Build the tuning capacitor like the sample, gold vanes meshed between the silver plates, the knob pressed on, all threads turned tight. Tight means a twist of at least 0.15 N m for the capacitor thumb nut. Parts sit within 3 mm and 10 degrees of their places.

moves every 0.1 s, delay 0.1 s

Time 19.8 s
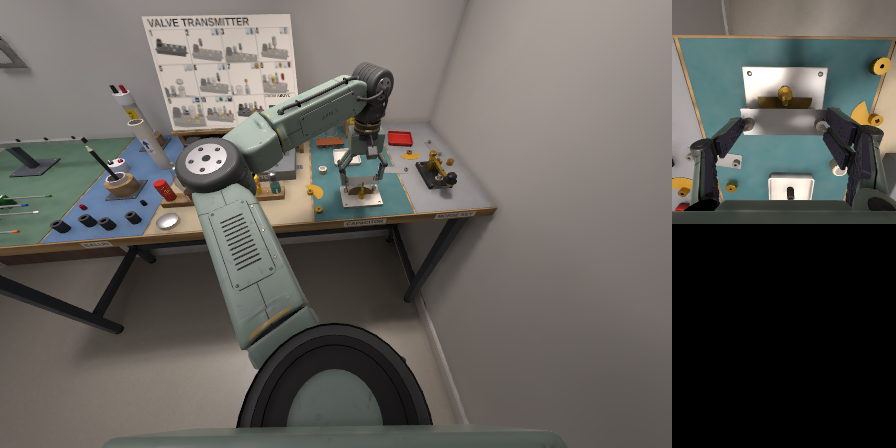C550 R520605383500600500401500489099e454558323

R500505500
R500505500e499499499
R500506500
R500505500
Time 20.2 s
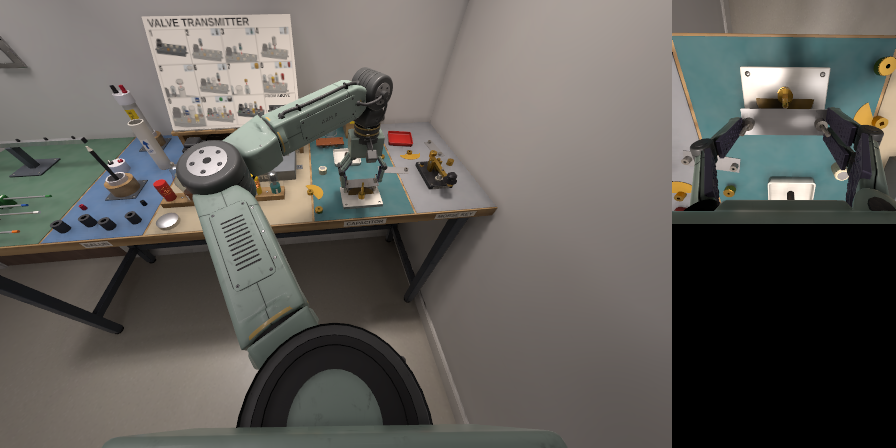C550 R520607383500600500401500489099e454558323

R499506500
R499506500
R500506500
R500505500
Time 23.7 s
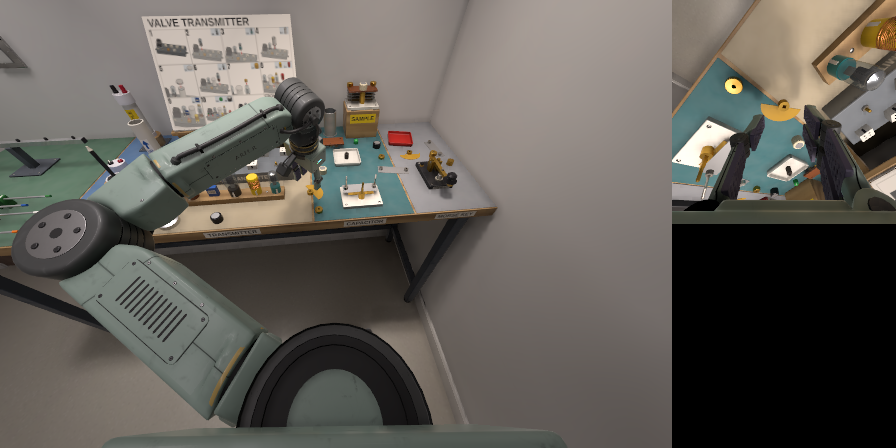C550 R482601376495594535422475557050e423560291

hold
hold
R499507506491500499486
R498515512482500498500
R498522516477501497500
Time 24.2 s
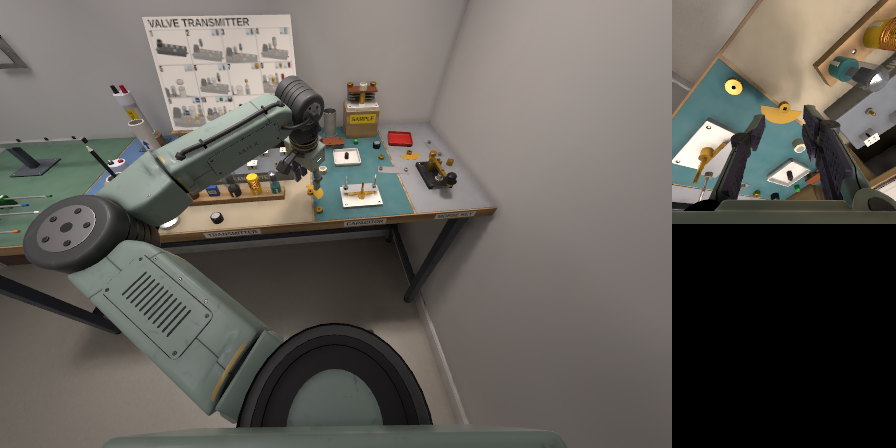C550 R482604379496597523422483560042e427560297

R498524514477501497500
R499523509485500498500
R500520504494500499500e507507510
R499514500
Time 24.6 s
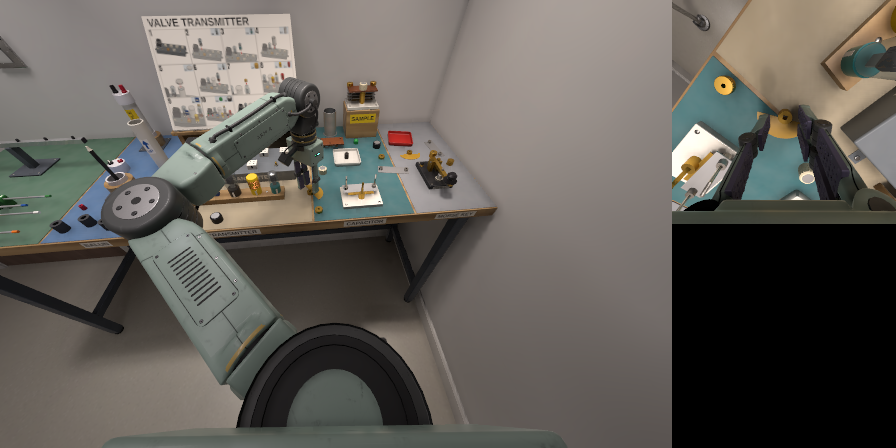C550 R481613383500600499422500563036e434564307

R499507500
R500503500
hold
hold
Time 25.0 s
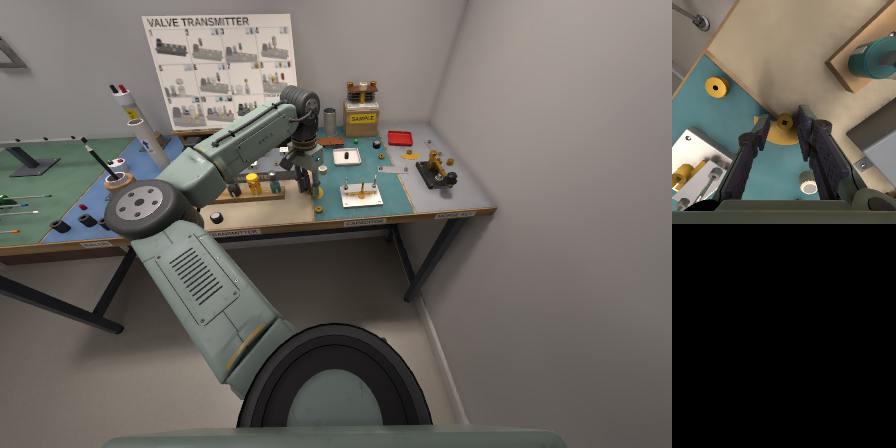C550 R481615383500600500422500563036e434565307

hold
R500500500500500500464
hold
hold
hold
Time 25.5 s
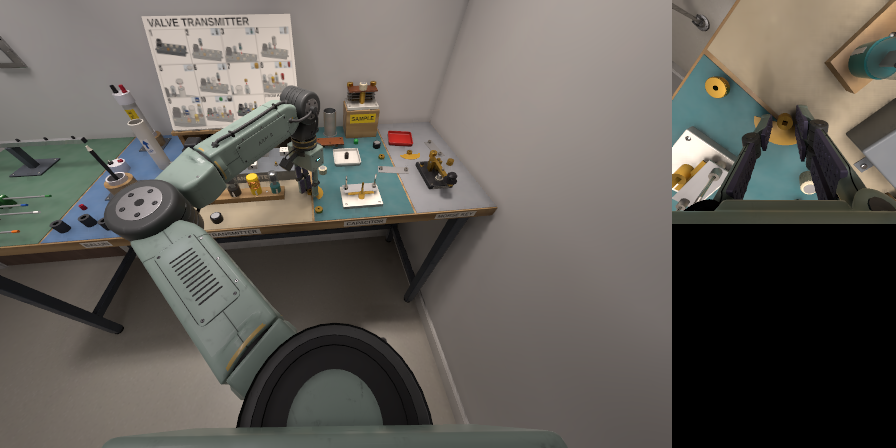C550 R481615383500600500422500563022e433565307

hold
hold
hold
hold
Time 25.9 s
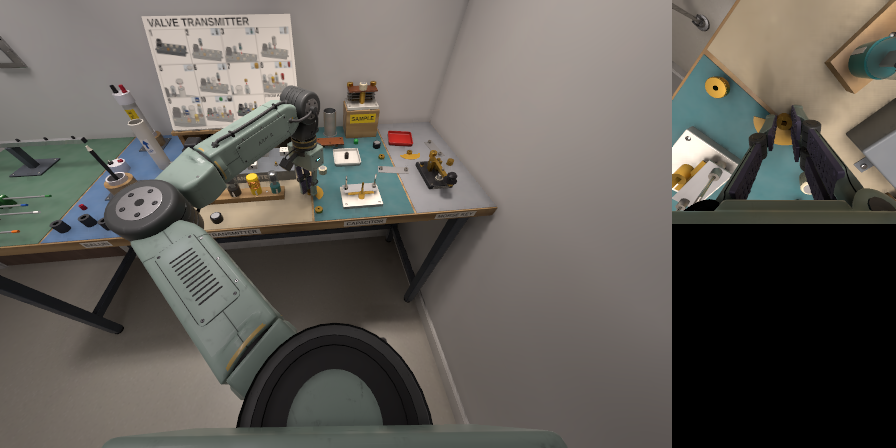C550 R481615383500600500422500563018e433565307

hold
hold
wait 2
R500490500
R500478500501498500500
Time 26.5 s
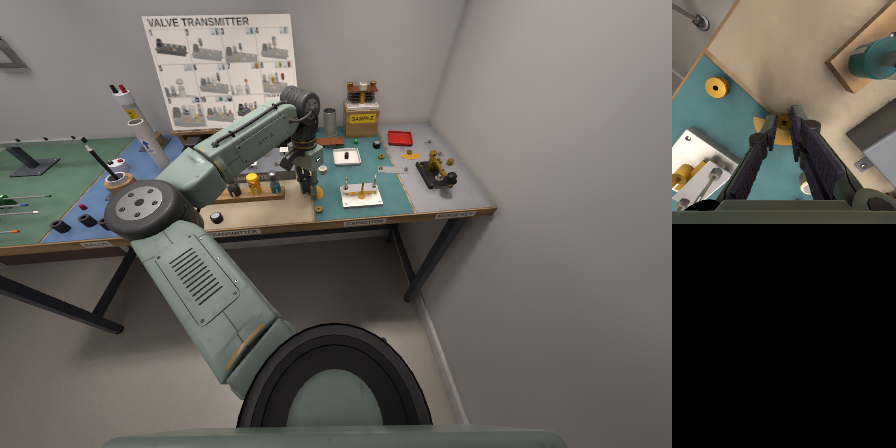C550 R481615383500600500422500563018e434565307

R503466500506489501500
R509459499512479500500e496477489
R523458497520472497500e492475482
R537462495524468495500e493478483
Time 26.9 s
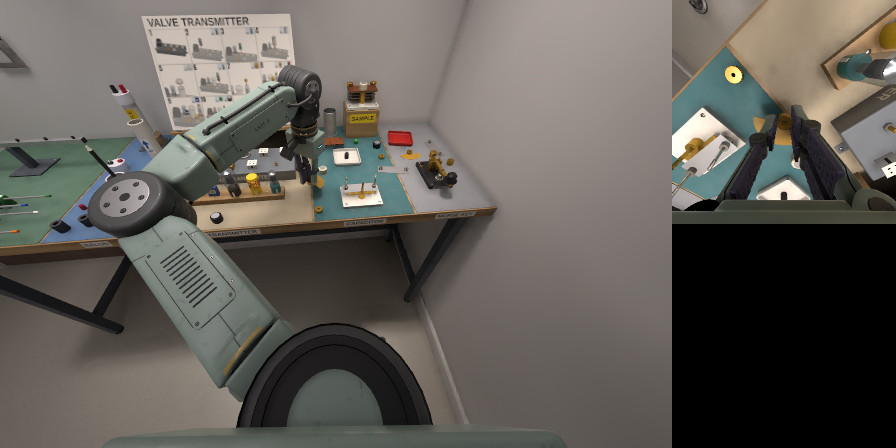C550 R484600383499599512411493545018e432556302

R549475492514467492500e508482502
R556488490498467489500e524485522
R558497489483467490500e540487538
R554501488476468493500e548491542
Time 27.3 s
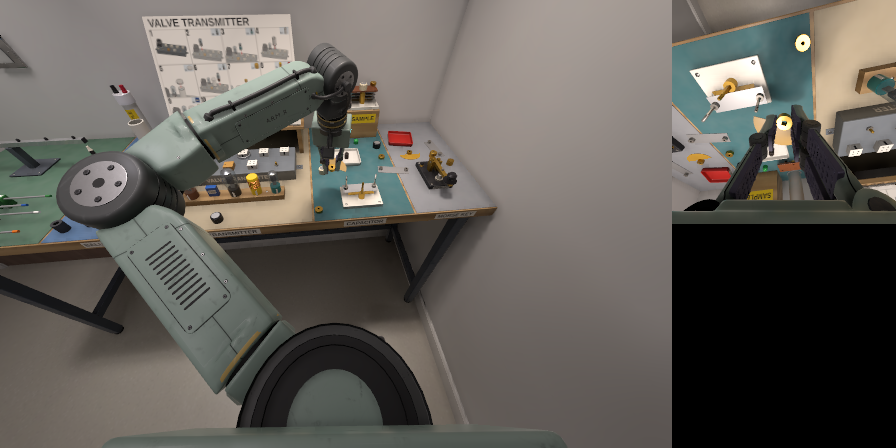C550 R505591379499597523400500497018e441549310

R541506491481475497500e539496531
R527510494490483499500
R512509497496491500500
R503508499499497500500
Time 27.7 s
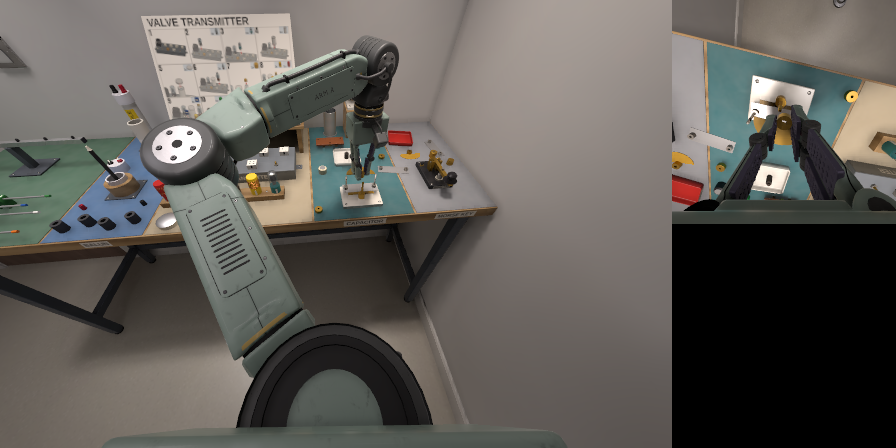C550 R521594375500600500406500465018e453548319

hold
hold
hold
hold
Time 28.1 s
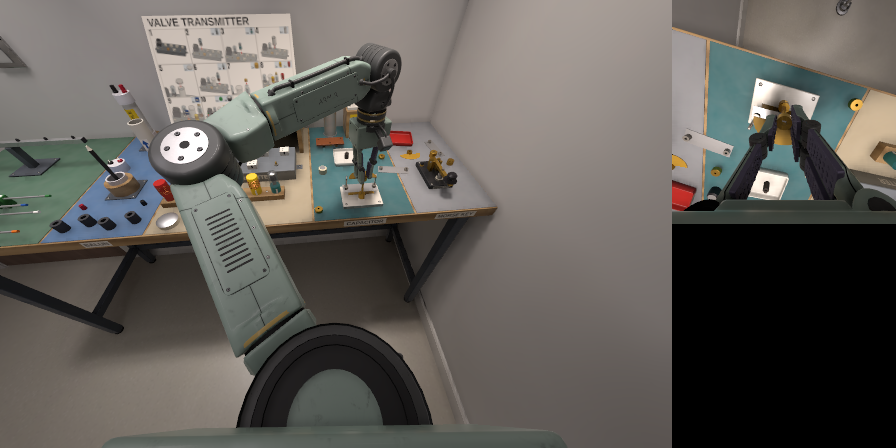C550 R521595375500600499407500464018e452549319

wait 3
R500501500
R500503500501499500500
R500505500
R500505500
R500505500
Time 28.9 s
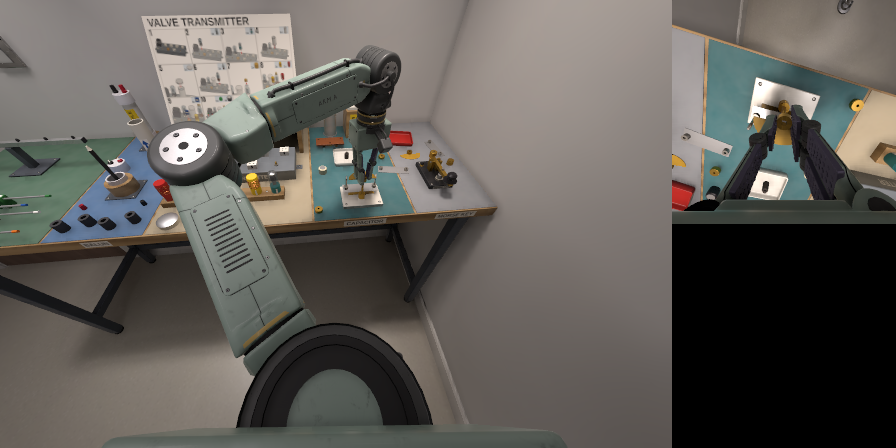C550 R521597375500600500407500463018e452550319

R500505500
R500506500
R500506500
R500506500
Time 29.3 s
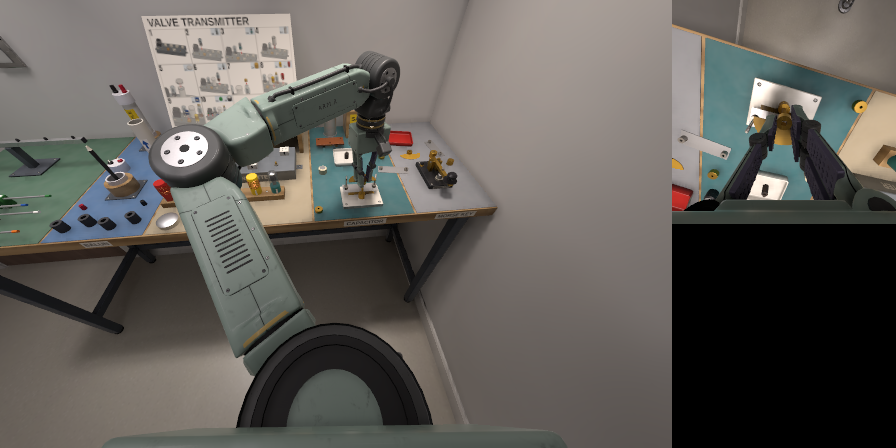C550 R521599376500600500407500463018e451551319

R500505500
R500505500
R500505500
R500506500
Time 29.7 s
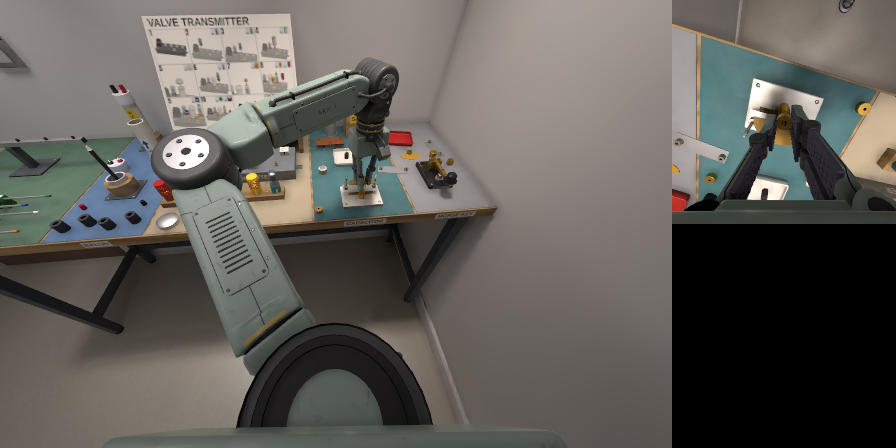C550 R521601376500600500407500463018e451552319

R500506500
R500505500
R500505500
R500506500e498501499
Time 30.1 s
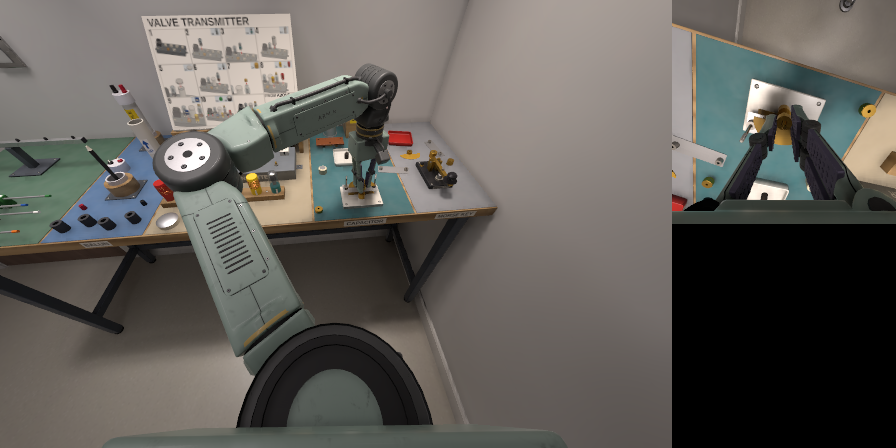C550 R521604376500600500407500463018e451554320

R500506500e498501499
R500505500e499501500
R500505500e499502500
R500505500e499502500
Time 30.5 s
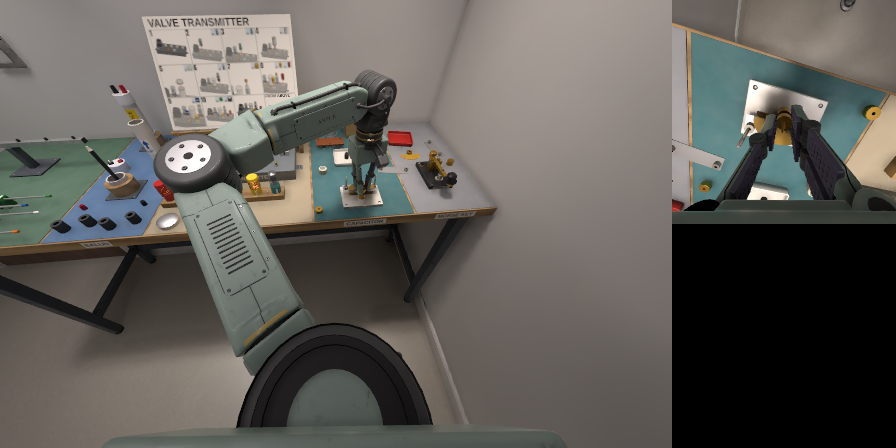C550 R521607375500600500407500463018e450555320

R500505500e499503500
R500504500e499503500
Re499500499
hold
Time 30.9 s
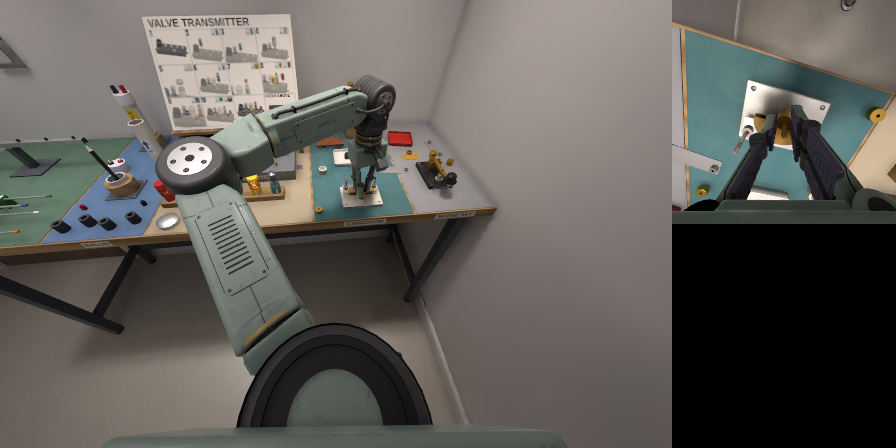C550 R521608376500600500407500463018e450555320

hold
R500501500500500500512
hold
R500500500
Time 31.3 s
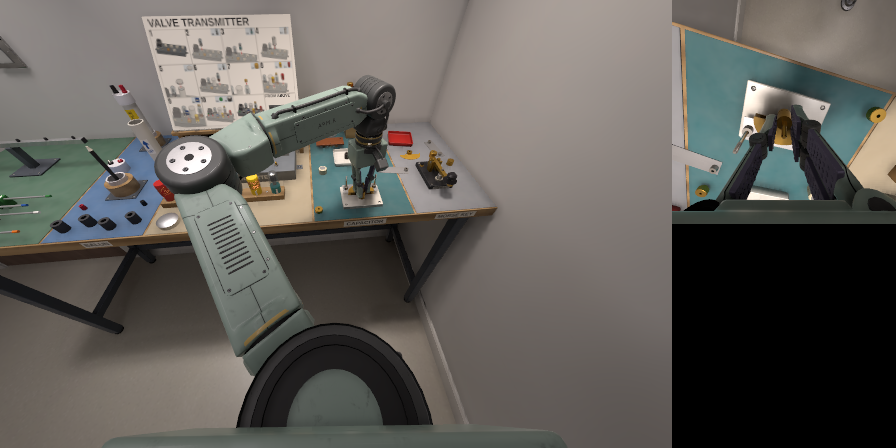C550 R521608376500600500407500463020e450555320

hold
hold
hold
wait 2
R500491500
